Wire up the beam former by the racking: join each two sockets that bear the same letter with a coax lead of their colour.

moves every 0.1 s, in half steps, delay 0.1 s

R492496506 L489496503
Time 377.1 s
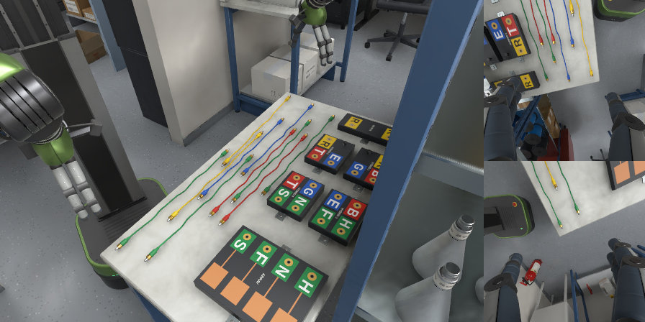C543 R412612359500600500555500416126t500425646i512574647m488574647e360525399 L543612490500600500445500584126t500575645i512426647m488426647e472529497

L489496503
hold
hold
hold
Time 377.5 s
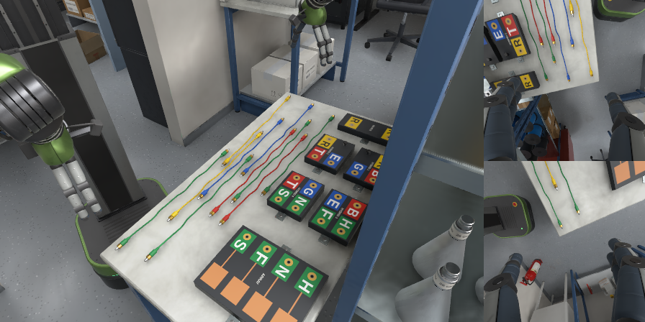C543 R412612360500600500555500416126t500425646i512574647m488574647e360526399 L543612490500600500445500584126t500575645i512426647m488426647e472529497

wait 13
R494498505499500498500t500501500i500499500m500499500 L491496501t500499500i500501500m500501500
R505500504499502491500t500509500i500491500m500491500 L492496493498504499500t500491500i500509500m500509500
R523502501496502484500t500512500i500488500m500488500 L489498480496510499500t500488500i500512500m500512500e488534490
R547504498496506474500t500511500i500489500m500489500e491548508 L488500463494518498500t500489500i500511500m500511500e489532482
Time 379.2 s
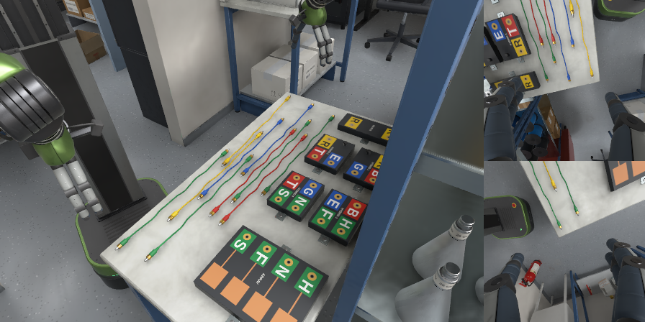C543 R413612360502600500555499416121t500430646i512568647m488568647e361525399 L543612490500600500446500584122t500570646i512431647m488431647e472531497

R569506494492508464500t500510499i500490499m500490499e488572511 L487502448492524498500t500489500i500511500m500511500e486524477
R581506494493510456500t500511500i500489500m500489500e490562514 L487502440490528499500t500489500i500511500m500511500e485516473
R588500492492510451500t500511500i500489500m500489500e493534510 L486502435490530499500t500489500i500511500m500511500
R589492490492512450500t500512500i500488500m500488500e496520505 L483504434490530499500t500489500i500511500m500511500
